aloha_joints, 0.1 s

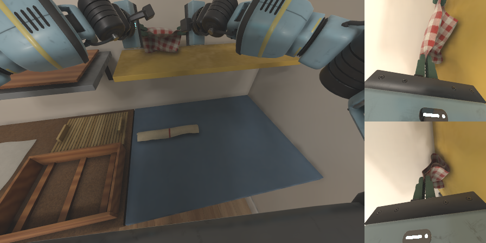R joints 129 22 -96 70 -117 32 -40, 769 -61 427, 85 41 -32, -33 -4 -94, 4. L joints 126 24 -89 77 -132 44 -26, 754 77 430, 91 -29 -31, -34 -3 -94, 4. Torso joints 438. Base. Head -6 47. Camera 176 -8 549, 68 -7 -73, -10 -100 0
[2.203, 0.426, -1.561, 1.346, -2.311, 0.775, -0.460, 0.04, 2.253, 0.388, -1.678, 1.214, -2.045, 0.554, -0.704, 0.04, 0.438, 0.000, 0.000, 0.000, -0.099, 0.819]

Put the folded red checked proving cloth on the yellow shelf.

[2.186, 0.481, -1.555, 1.501, -2.302, 0.870, -0.387, 0.06, 2.258, 0.465, -1.685, 1.389, -2.061, 0.645, -0.612, 0.00, 0.438, 0.000, 0.000, 0.000, -0.099, 0.819]
